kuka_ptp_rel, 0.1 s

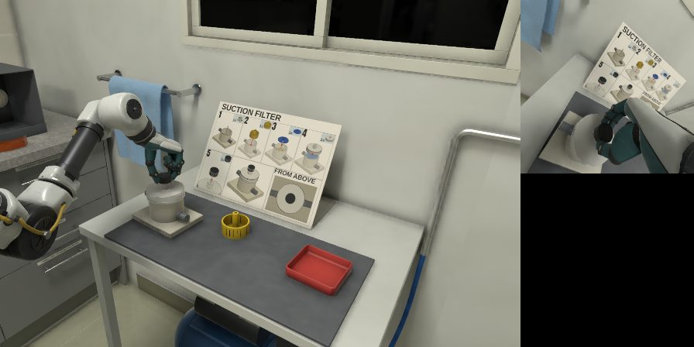R joints 31 -6 89 -23 -87 25, 572 -241 145, -1 0 -100, 87 -49 -1, 27, tips 15 26 124, 24 68 125, 6 67 125, -10 40 60, -21 40 55. Torso joints 456. Base. Camera -234 -650 568, 89 17 -42, 21 -98 4

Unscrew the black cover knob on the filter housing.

PTP_REL {A1 0.22, A2 3.51, A3 1.01, A4 10.43, A5 -0.98, A6 -9.84}
GRIP(11.9)
SET_ring({ring_x 0.1, ring_y 0.9, ring_z -1.6})
SET_little({little_x -0.2, little_y 1.0, little_z -1.9})
